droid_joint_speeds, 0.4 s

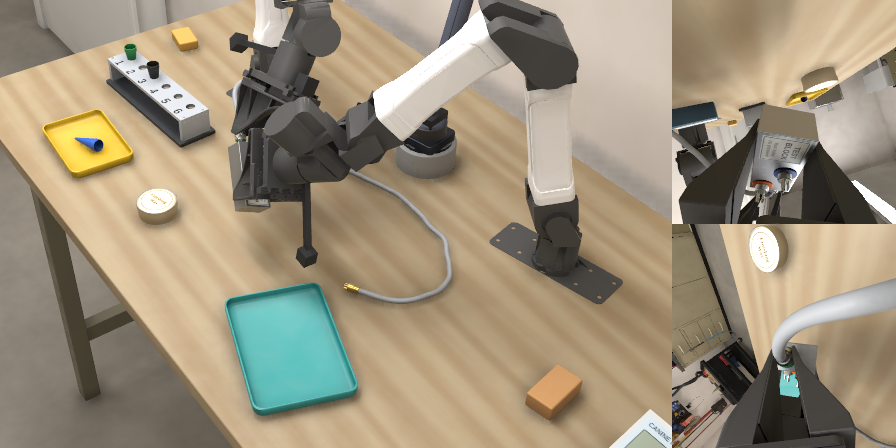R joints 59 -14 120 50 120 -37, 287 -134 148, 61 4 -79, -79 3 -61, 16. L joints 44 10 122 -3 52 -57, 333 -68 79, 2 -86 -50, 87 -24 44, 45. Camera 1099 814 1013, -56 -52 -65, -68 73 1

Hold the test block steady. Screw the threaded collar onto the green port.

[-0.88, 0.42, -0.76, 0.64, -1.31, 0.86, 0.82, 0.00, 0.00, 0.00, 0.00, 0.00, -0.02, 0.54]
